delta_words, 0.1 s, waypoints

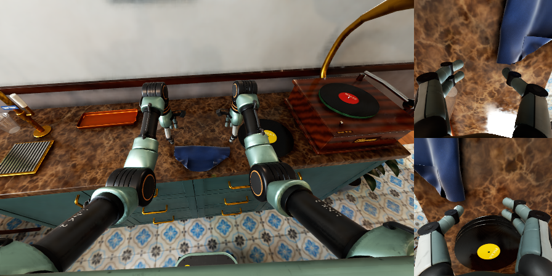R 108 586 504, -9 99 5, -4 -5 100, 70, tips 0 -44 146, 12 43 146, -12 43 147. L -157 587 494, 9 99 5, 4 5 -100, 69, tips 0 44 146, 12 -42 147, -12 -43 147. Base. Camera 1559, 0 78 62, 100 0 0

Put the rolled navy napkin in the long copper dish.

R left 1 up 2 near 2 tipaway 0 open 1t500500500i500500500m500500500 L left 1 up 2 near 2 open 1t500500500i500500500m500500500 B456516482
